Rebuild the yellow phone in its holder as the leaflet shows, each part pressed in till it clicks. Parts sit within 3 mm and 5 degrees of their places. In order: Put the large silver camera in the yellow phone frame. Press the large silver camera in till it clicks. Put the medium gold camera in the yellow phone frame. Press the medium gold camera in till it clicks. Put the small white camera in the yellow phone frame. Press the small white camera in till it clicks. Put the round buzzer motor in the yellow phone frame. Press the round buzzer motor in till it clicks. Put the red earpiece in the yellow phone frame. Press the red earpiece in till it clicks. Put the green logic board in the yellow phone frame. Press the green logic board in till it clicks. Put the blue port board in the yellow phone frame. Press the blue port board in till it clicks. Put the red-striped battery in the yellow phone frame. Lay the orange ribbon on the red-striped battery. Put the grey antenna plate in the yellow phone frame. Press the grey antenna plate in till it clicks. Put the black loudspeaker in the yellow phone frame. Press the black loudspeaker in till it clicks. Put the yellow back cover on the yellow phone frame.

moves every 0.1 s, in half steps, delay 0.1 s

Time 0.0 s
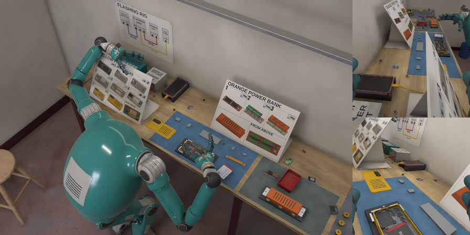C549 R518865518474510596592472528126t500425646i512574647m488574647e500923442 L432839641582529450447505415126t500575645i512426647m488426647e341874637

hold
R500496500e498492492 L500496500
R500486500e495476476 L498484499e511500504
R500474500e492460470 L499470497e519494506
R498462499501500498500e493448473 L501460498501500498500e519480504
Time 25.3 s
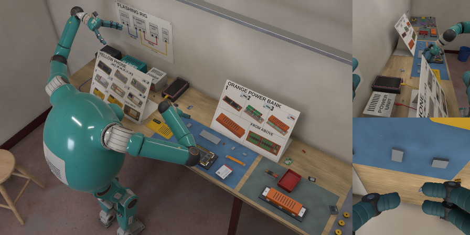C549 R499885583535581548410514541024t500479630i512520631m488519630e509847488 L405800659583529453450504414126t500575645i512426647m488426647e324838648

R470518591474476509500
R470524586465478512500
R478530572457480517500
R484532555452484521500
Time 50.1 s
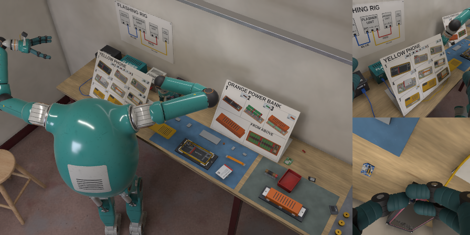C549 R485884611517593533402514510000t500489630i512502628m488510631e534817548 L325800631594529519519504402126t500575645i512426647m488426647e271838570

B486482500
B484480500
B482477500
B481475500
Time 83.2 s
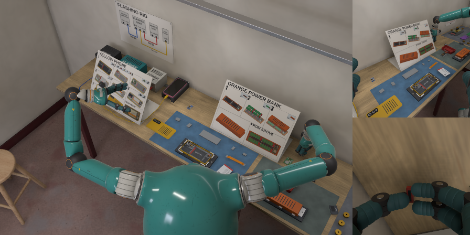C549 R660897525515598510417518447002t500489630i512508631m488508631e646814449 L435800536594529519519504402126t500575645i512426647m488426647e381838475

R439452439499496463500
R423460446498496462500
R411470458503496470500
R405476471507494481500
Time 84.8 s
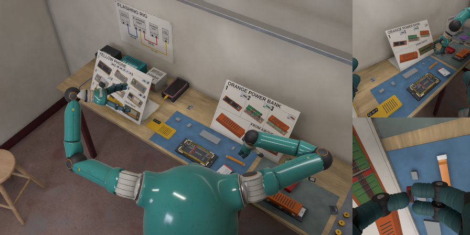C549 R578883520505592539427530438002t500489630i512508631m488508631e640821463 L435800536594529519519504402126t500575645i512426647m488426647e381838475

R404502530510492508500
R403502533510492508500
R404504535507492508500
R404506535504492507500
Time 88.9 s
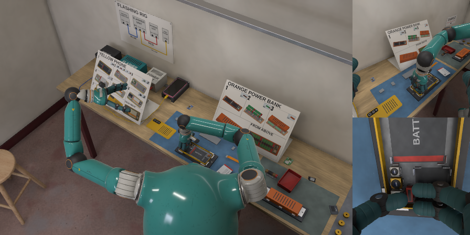C549 R506902542505599512441513420006t500487630i512510630m488510630e571841506 L435800536594529519519504402126t500575645i512426647m488426647e381838475

Rt500499499
hold
hold
Ri500501500
hold
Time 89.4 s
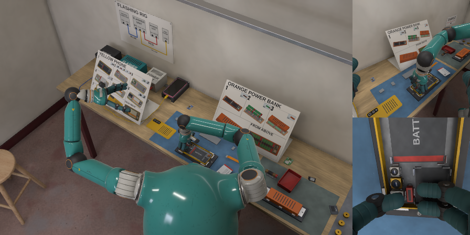C549 R506901542505599512441513420014t500484629i512515630m488514630e571841506 L435800536594529519519504402126t500575645i512426647m488426647e381838475

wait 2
R501492502502500508500
R500484504508498516500
R502484508513498529500
R502488511517498539500
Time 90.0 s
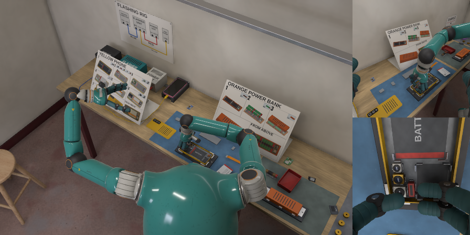C549 R506899543493598517440510420014t500484629i512515630m488515630e579842504 L435800536594529519519504402126t500575645i512426647m488426647e381838475

R503490512518496545500
R500492512518496545500
R501498509515496536500
R501504506510498524500
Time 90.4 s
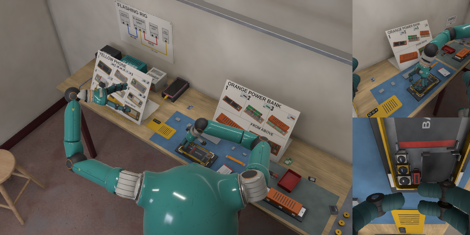C549 R506897546463588529440502420014t500484629i512515630m488515630e594849497 L435800536594529519519504402126t500575645i512426647m488426647e381838475

R500512504506500513500
R498518501
R498518501
R500516500
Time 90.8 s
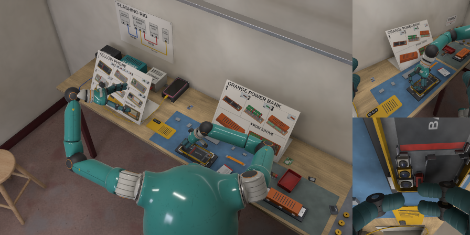C549 R505900547458585531440500420014t500484629i512515630m488515630e596852495 L435800536594529519519504402126t500575645i512426647m488426647e381838475

R502518499500500500500
R503522501i500501502
hold
R505516501i500503505
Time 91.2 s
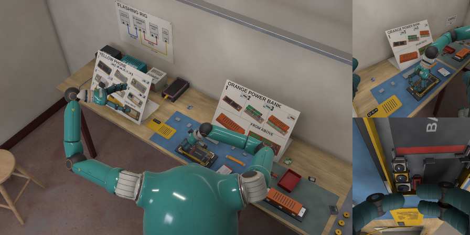C549 R505901546457585531441500420013t500484629i512513627m488515630e596853494 L435800536594529519519504402126t500575645i512426647m488426647e381838475

Ri500503506
Ri500504507
hold
Ri500505508
R507512503t500499500i500507508m500501500
R510486505i500508508
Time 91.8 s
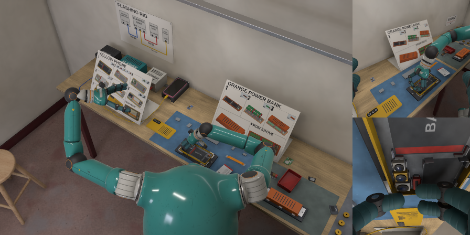C549 R505900546457585531441500420013t500484629i512513628m488515630e596853495 L435800536594529519519504402126t500575645i512426647m488426647e381838475

R519460507t500498500i500509508m500502500
R543444490i500506503
R572446468t500498500i500500497m500502500
R588464451i500497495
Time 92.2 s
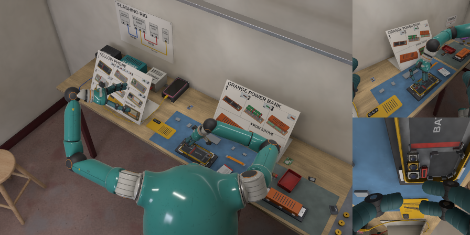C549 R512891545458585532440500420020t500482629i512521635m488516630e601849495 L435800537594529519519504402126t500575645i512426647m488426647e381838475

R592478447t500498500i500498496m500502500
R592486447
R591488445t500498500i500502499m500502500
R590490443m500502500
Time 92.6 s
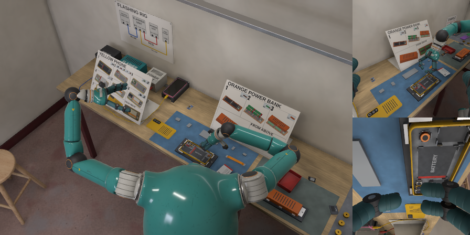C549 R532886533458585532440501420021t500480629i512518631m488518630e620844483 L435800536594529519519504402126t500575645i512426647m488426647e381838475

R589494442t500498500i500502500m500502500
R589496442m500502500
R590496441497500499500t500498500i500502500m500502500
R589494442491502489500
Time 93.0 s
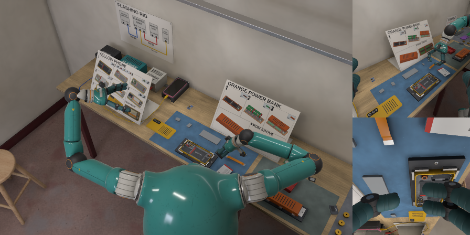C549 R552884520458585532440501420025t500478629i512520631m488520630e637834464 L435800536594529519519504402126t500575645i512426647m488426647e381838475

R588494444485504476500t500498500i500502500m500502500
R588496449480504468500i500502500
R589498450476504468500t500498500i500502500m500502500
R591496449476504472500m500502500
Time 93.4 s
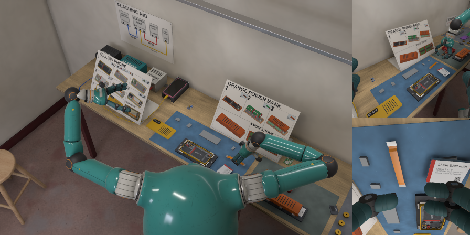C549 R572883508475594522438503421029t500476629i512523631m488522631e645819451 L435800536594529519519504402126t500575645i512426647m488426647e381838475

R593496453478504479500t500498501i500502500m500502500
R594498478482504485500
R598500508486504488500t500498500i500502500m500502500
R601500523488502488500
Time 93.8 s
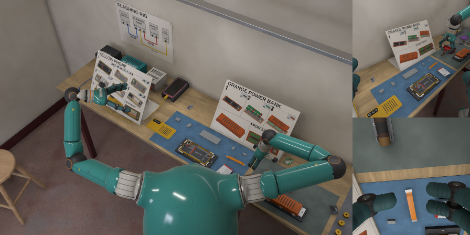C549 R593883500490599509436500423033t500475630i512525631m488524631e646806442 L435800536594529519519504402126t500575645i512426647m488426647e381838475

R601500528490502487500t500498500
R603500527492504486500t500499500i500501500m500501500
R605500523493502488500t500499500i500501500m500501500
R605500523
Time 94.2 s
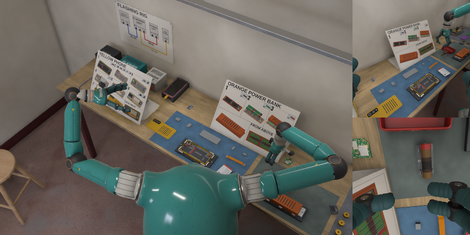C549 R619883506499600501435500424036t500473629i512526631m488526631e646804439 L435800536594529519519504402126t500575645i512426647m488426647e381838475

R604502525498500497500t500499500i500501500m500501500
R604502521
R604502514t500499500i500501500m500501500
R606500506
